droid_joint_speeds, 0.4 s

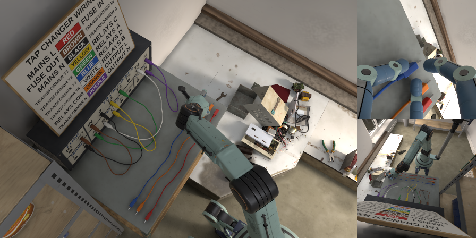R joints 24 11 99 -49 43 152, 471 -356 32, 9 -69 -72, -81 -48 35, 25, tips 0 -21 146, 17 10 147, -18 10 146. Torso joints 20. Base. Camera 298 244 1246, 16 -36 -92, -84 -54 7

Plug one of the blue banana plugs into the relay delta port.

[0.00, 0.04, 0.04, -0.07, -0.05, 0.09, 0.82, 0.000, 0.000, 0.000, 0.000, 0.000, 0.000, 0.000, 0.000, 0.000, 0.000, 0.000, 0.000, 0.000]
